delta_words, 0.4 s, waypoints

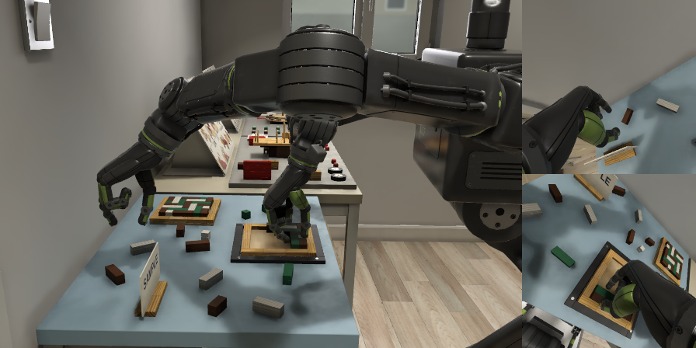R 70 383 886, 31 95 0, -95 31 1, 11, tips 15 28 124, 15 65 125, 7 43 74, -10 40 66, -21 39 60. L -223 301 759, 0 100 0, 100 0 6, 20, tips 15 -22 124, 16 -71 126, 6 -43 74, -10 -40 66, -22 -39 60. Base. Camera 419, 0 28 96, 100 -1 0

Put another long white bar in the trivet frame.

R left 3 up 14 near 11 ccw 1 tipleft 1 open 9t500494500i500506500m500500500r500500499l500500500 L right 0 tipaway 0 open 1t500500500i500500500m500500500r500500500l500500499 B500500500
